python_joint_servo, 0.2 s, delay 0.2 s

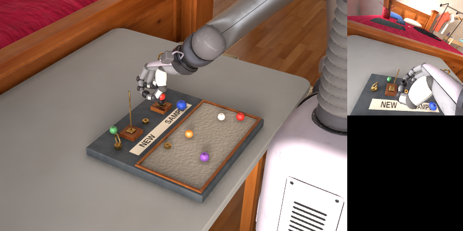R joints 157 47 1 122 45 17 -51, 504 -215 129, 18 45 -88, 92 -39 -1, 6, tips 15 26 90, 15 51 92, 6 37 54, -9 35 49. Torso joints 626. Base. Camera -45 527 713, 44 -70 -57, -84 -54 1
arm.servo_j([2.733, 0.823, 0.019, 2.136, 0.788, 0.298, -0.899])
arm.gripper.move(0.006)
arm.move_thumb(0.015, 0.026, 0.090)
arm.move_index(0.015, 0.051, 0.092)
arm.move_middle(0.006, 0.037, 0.054)
arm.move_ring(-0.009, 0.035, 0.049)
torso.move(0.626)
base.move(0.000, 0.000, 0.000)

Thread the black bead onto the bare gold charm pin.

arm.servo_j([2.638, 0.817, 0.001, 1.894, 0.763, -0.170, -0.949])
arm.gripper.move(0.000)
arm.move_thumb(0.014, 0.029, 0.089)
arm.move_index(0.016, 0.047, 0.090)
arm.move_middle(0.006, 0.037, 0.055)
